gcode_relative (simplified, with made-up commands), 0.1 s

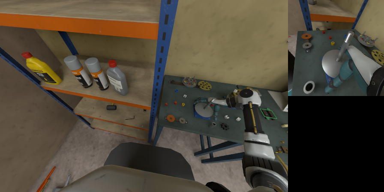R 449 -337 29, -28 30 -91, 70 71 2, 96, tips 15 -30 112, 21 122 113, 4 124 114, -13 124 111, -29 120 90. Base. Head 9 51. Camera 80 6 604, 60 10 -79, 15 -99 -1

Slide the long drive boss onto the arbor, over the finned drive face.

G91 G1 X0.2 Y0.1 Z5.4
